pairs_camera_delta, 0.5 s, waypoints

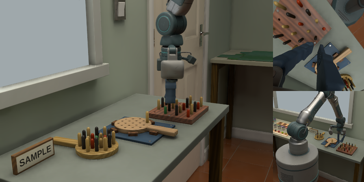R 113 28 1107, 1 97 24, -5 24 -97, 16. Base. Camera 1200, -2 -97 -25

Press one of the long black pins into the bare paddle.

position x=+11 y=+5 z=+11 rotation rx=+0.5 ry=+0.9 rz=-0.2 | base forward=+0 left=+0 turn_left=+0.0
